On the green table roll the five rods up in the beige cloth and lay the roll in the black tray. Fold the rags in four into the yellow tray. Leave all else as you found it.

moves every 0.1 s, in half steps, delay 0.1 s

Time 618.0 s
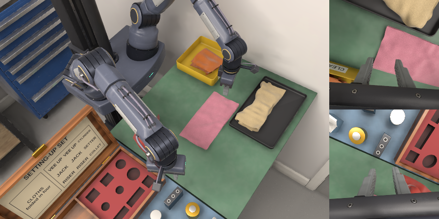C557 R477733336500600500401500514031e429662397 L535755437497600500459498409041e498657492

L492496510500530496504
L492496507500522496500
L494498506499514498500
L495498503500508500500
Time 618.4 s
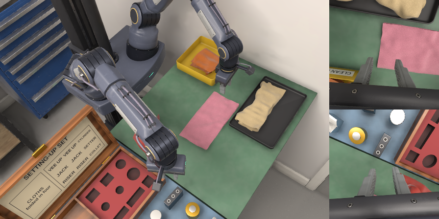C557 R477733336500600500401500514031e429662397 L534755438500600500442500419041e497655495

hold
hold
hold
hold
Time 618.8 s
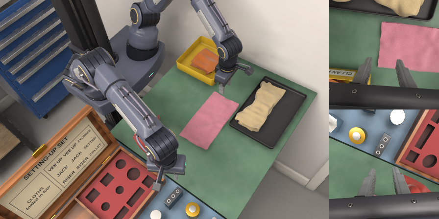C557 R477733336500600500401500514031e429662397 L534755438499600500441500419045e497655495

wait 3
R499496503
hold
hold
R499498503
hold
hold
L493500492
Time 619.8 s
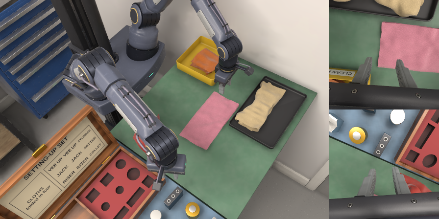C557 R477733336500600500401500514031e429662397 L534755438499600500441500419045e497655495

L484502482
L474504464501500497500
L463506450502500496500
L458506441
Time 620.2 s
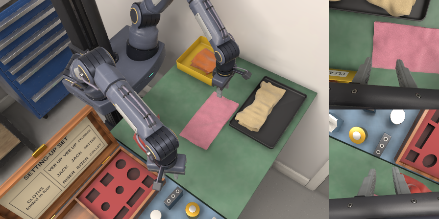C557 R477733336500600500401500514031e429662397 L529756431501600501441501419045e495656490

L453508437502500499500
L452508436502500499500
L451508434503500498500
L454506435
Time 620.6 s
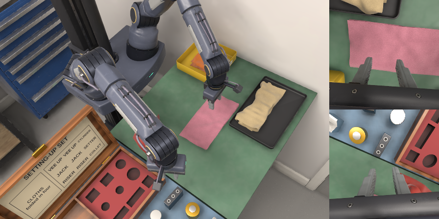C557 R477733336500600500401500514031e429662397 L519758418502600503441503419045e491660479

L453508437501500497500
L455508436501500497500
L453508437503500498500
L457510440
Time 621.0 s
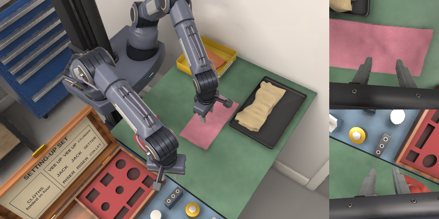C557 R477733336500600500401500514031e429662397 L511759406503600504441505419045e487664472

L461514447
L468520459499500498500
L474524469
L478528476
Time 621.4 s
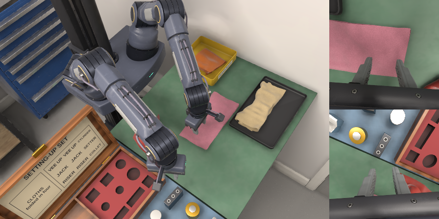C557 R477733336500600500401500514031e429662397 L504763396504600505441507419045e483671462

L480530479
L483528480500500500500
L482526483
L487520487
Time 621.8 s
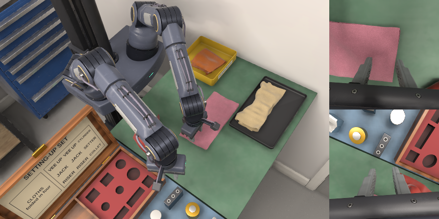C557 R477733336500600500401500514031e429662397 L500770390504600506441507419045e480677456

L493512492
L496506498
hold
hold
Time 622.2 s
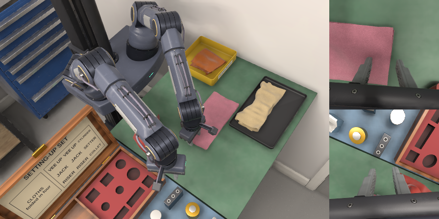C557 R477733336500600500401500514031e429662397 L498771389504600506441507419045e480679455

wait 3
L502498503
L503496505
hold
L500498504
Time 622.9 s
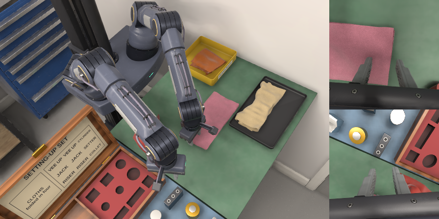C557 R477733336500600500401500514031e429662397 L499771389504600506441507419045e480679455

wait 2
L499502503
L499504503
L499508503
L499512503
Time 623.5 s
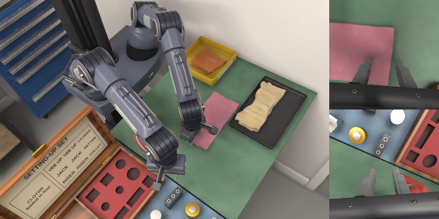C557 R477733336500600500401500514031e429662397 L499772389504600505441507419045e480679455

L499514503
L499512503
L499510503
L499506503
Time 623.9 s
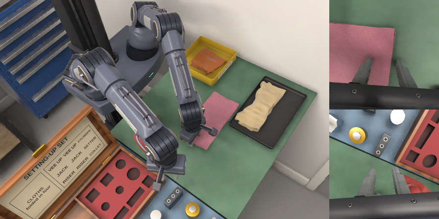C557 R477733336500600500401500514031e429662397 L499775389504600506441507419045e480680455

L499504503
hold
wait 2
L500504504500500500495
L500504504502500499500
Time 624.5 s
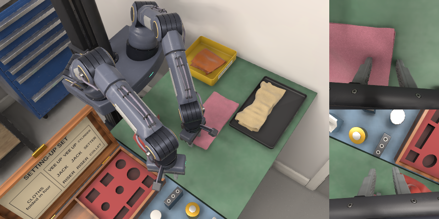C557 R477733336500600500401500514031e429662397 L499775389504600505441506419044e480681455

L501504506502500499491
L502504508503500498500
L503504510503500498487
L507502512
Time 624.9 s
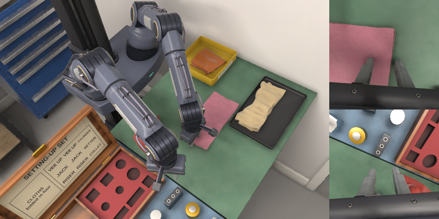C557 R477733336500600500401500515031e429662397 L499775389504600505441506419036e480681455

R500498504 L507502512505500497495
L507502512
L504504511504500495493
L504504511504500495500
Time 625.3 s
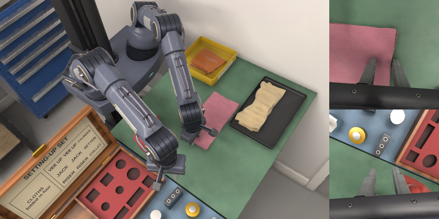C557 R477733336500600500401500514031e429662397 L499775390505600507441509420029e480681454

L504504511507500496496
L506504513507500496500
L507504512509500495495
L507504512510500494500
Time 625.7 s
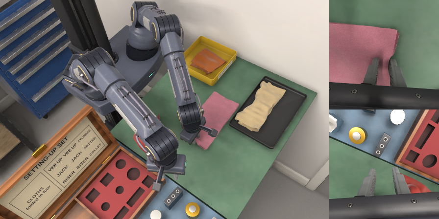C557 R477733336500600500401500514031e429662397 L500775391507599509441512420020e479681454

L507504512509500492495
L507504512508500493500
L508504514507500496496
L507504512505500497500
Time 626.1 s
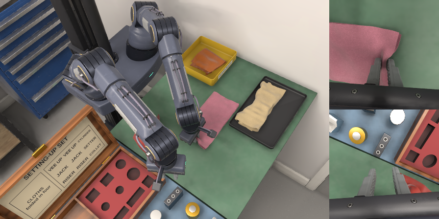C557 R477733336500600500401500514031e429662397 L501775392511598515442518421008e477683452

L506504510503500498497
L506502510
hold
L503502510
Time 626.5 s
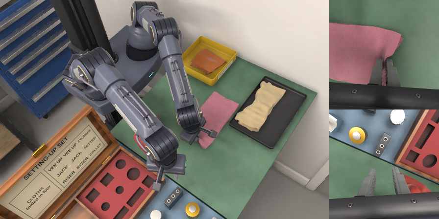C557 R477733336500600500401500514031e429662397 L501775392512598516442520421006e477683452

hold
hold
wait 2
L501500506
L502494508500500500500
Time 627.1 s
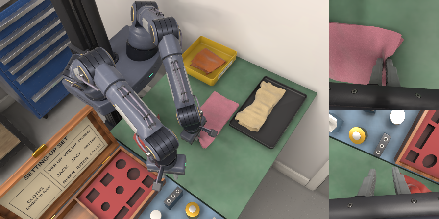C557 R477733336500600500401500514031e429662397 L502775393512598516442520421006e477683452

L502488508498500501500
L504480507495500503500
L502474508493500504500
L503472510493500504500
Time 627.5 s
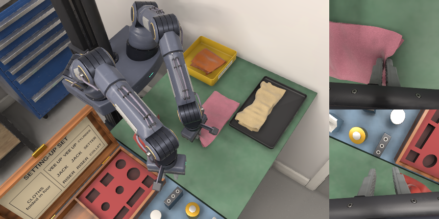C557 R477733336500600500401500514031e429662397 L503772394510598514442517421006e478679455

L503470510493500504500
L506472510493500504500
L508472514492500507500
L509470515489498509500
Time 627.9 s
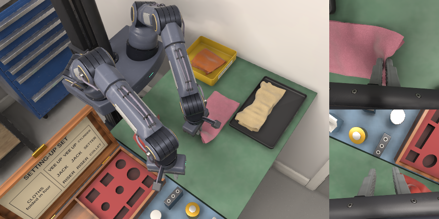C557 R477733336500600500401500514031e429662397 L504766396507599509441512420006e481674459

L511470519487498510500
L511468519486500511500
L512470521486500511500
L512472521486500511500
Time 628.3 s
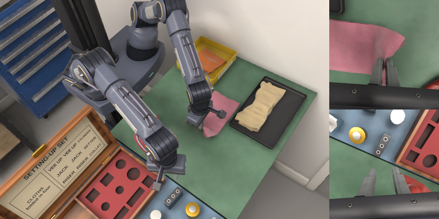C557 R477733336500600500401500514031e429662397 L506761399501600501441501419006e484669465

L514474524486500511500
L516478526486500511500
L518480526485500509500
L518482526484500512500
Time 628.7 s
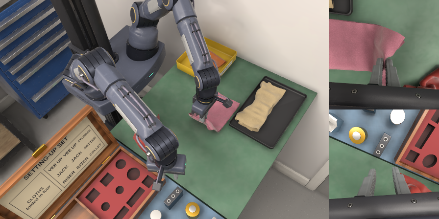C557 R477733336500600500401500514031e429662397 L509756404493599490442487420006e491662476

L518482526486500511500
L514486524487500510500
L511488519490500506500
L507492515491500505500
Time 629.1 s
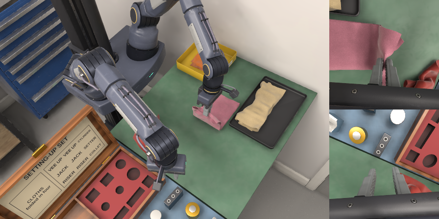C557 R477733336500600500401500514031e429662397 L513753408486597481443476422006e496660485

L502494508
hold
hold
L498500501
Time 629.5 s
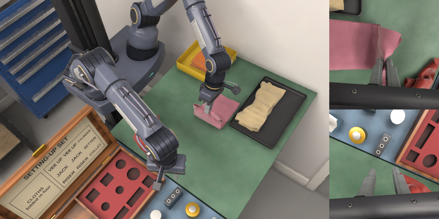C557 R477733336500600500401500514031e429662397 L513753409485597479443474422006e497659486

hold
hold
hold
L498500501
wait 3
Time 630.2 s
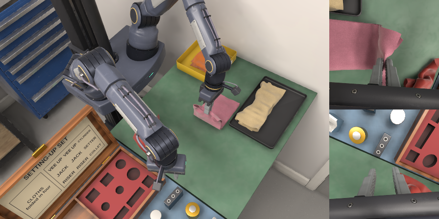C557 R477733336500600500401500514031e429662397 L513753409485597479443474422006e497659486

hold
L501498506498500501500
L504498511495500503500
L510498517492500507500
L513500522489500509500
L518500526487500510500
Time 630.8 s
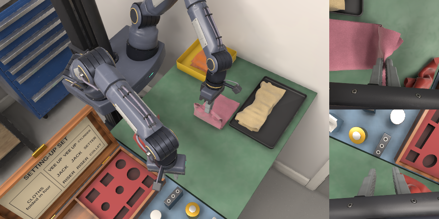C557 R477733336500600500401500514031e429662397 L515753411482595476444470423006e500659490

L519500528485500509500
L519502528486500511500
L518504529487500510500
L517508527489500509500
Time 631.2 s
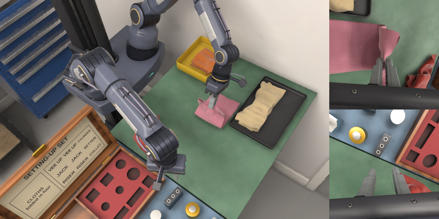C557 R477733336500600500401500514031e429662397 L519754416475591466447458427006e506660498

L516512526488500507500
L516514526488500507490
L516516526490500506500
L516516523492500507500
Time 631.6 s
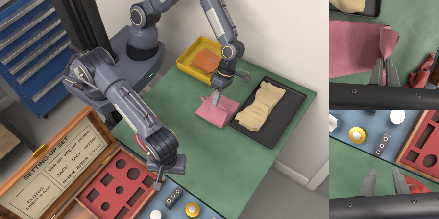C557 R477733336500600500401500514031e429662397 L522756421470587459449450430006e511663505

L512516521492500507500
L509510515493500504500
L506506513495500503500
hold
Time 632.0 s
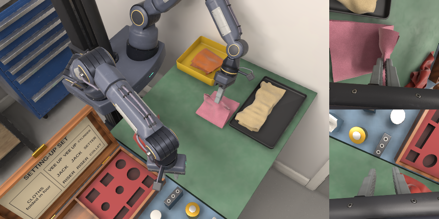C557 R477733336500600500401500514031e429662397 L525759425467583455451445433005e514665508

hold
hold
hold
L502502503
L503504505502500499500
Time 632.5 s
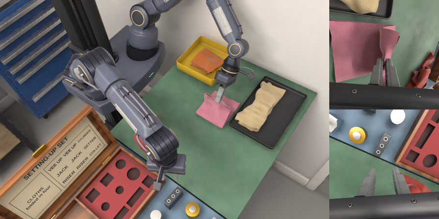C557 R477733336500600500401500514031e429662397 L525759425467583455451444433005e515666509

L506508510503500498500
L507510512502500496500
L509514515504500495500
L510516517505500497500
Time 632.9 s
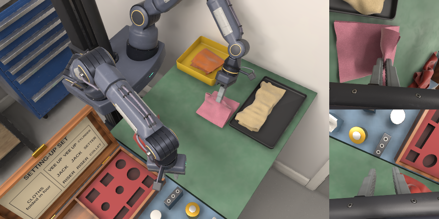C557 R477733336500600500401500514031e429662397 L527762427468584456450446432005e515666508

L509516515505500497500
L509518515504500495500
L507516515504500495500
L507516515505500497500
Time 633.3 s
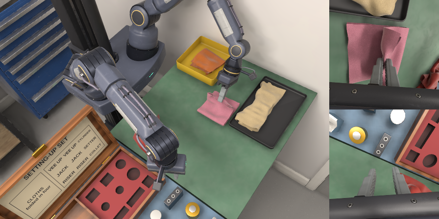C557 R477733336500600500401500514031e429662397 L529765430470586459449450430005e515666508

L507516512505500497500
L506516510
L505514509503500498500
L506512510
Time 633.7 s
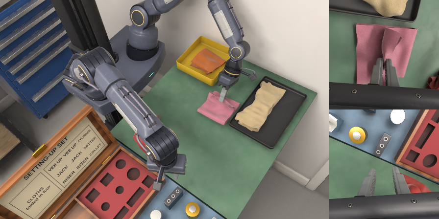C557 R477733336500600500401500514031e429662397 L530768432472588462448453429005e515667507

L504508507
L501506506501500497500
hold
hold
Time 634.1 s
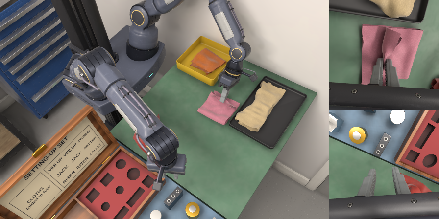C557 R477733336500600500401500514031e429662397 L531771433473589463447455428005e516668506

hold
L499498503
L499498503500500500510
L500498504500500500503
L502496503500500500505
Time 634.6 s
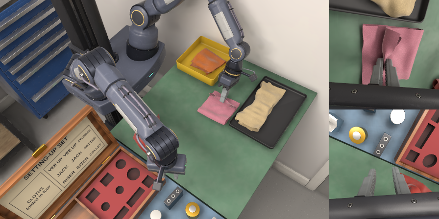C557 R477733336500600500401500514031e429662397 L531771433473589464447455428006e516668507

L503496505
L501496506500500500504
L501496506
L500496504502500499505
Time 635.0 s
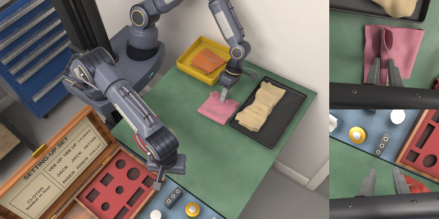C557 R477733336500600500401500514031e429662397 L532770434473589464447455428014e516668507

L500496504
L500496504
L501496506
L503496505500500500505
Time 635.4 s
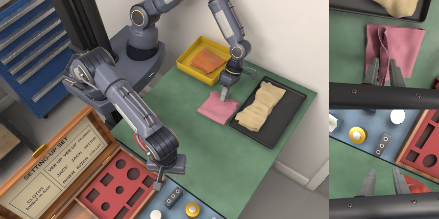C557 R477733336500600500401500514031e429662397 L533770435474590464447456428019e515667507

hold
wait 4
L500500504502500499500
L502500508503500498500
L504502511504500495500
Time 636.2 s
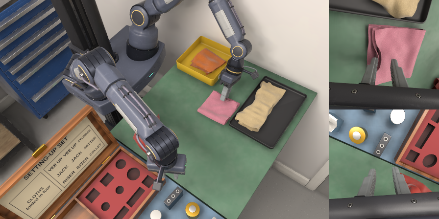C557 R477733336500600500401500514031e429662397 L533770436474590465447456427024e515667507

L508502514504500495500
L510502517506500494500
L512502521509500495500
L512500521510500494500
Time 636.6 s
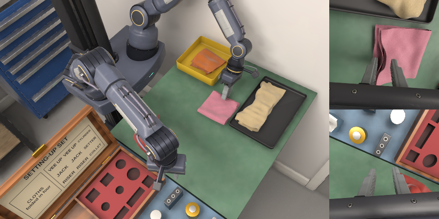C557 R477733336500600500401500514031e429662397 L535770438477592468446460426024e515666507

L512498521511500491500
L510490517511500491500
L504484511513500490506
L500472500514500489500
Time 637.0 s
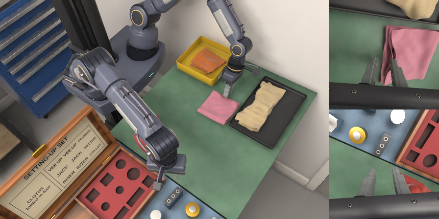C557 R477733336500600500401500514031e429662397 L538770442482595476444470423024e511663505

L492464491516500488511
L482466478516500488500
L474476469516500488510
L465488458516500488500
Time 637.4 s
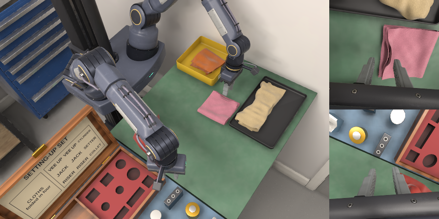C557 R477733336500600500401500514031e429662397 L537764440489598485442481421035e506659500

L460496449514500489504
L454500444514500489500
L455502445514500489500
L459500448514500489500
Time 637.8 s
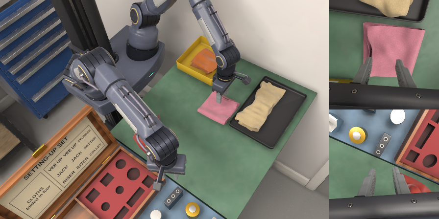C557 R477733336500600500401500514031e429662397 L528763429498600497441496419043e497659486

L462502453513500490506
L472500465510500494500
L479500477507500496500
L489500490
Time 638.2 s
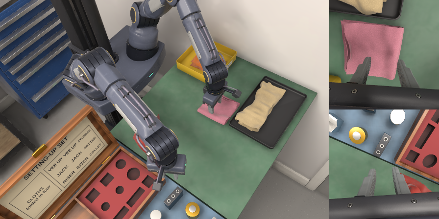C557 R477733336500600500401500514031e429662397 L521763420504600505441506419049e492661477

hold
hold
hold
L499502503
L498508501500502500500
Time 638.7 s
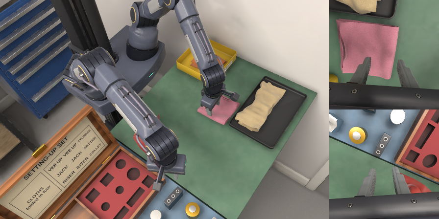C557 R477733336500600500401500514031e429662397 L520763419504600506441508419049e491662476

L497518499
L496524498
L496526498500502500500
L496526500
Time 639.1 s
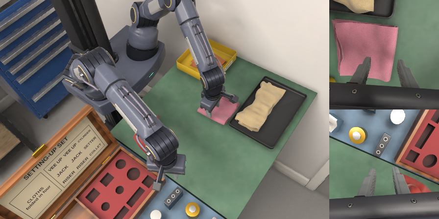C557 R477733336500600500401500514031e429662397 L520767418504600506441508420049e491664474

L497522502
L498518501
L500514500
L500514500
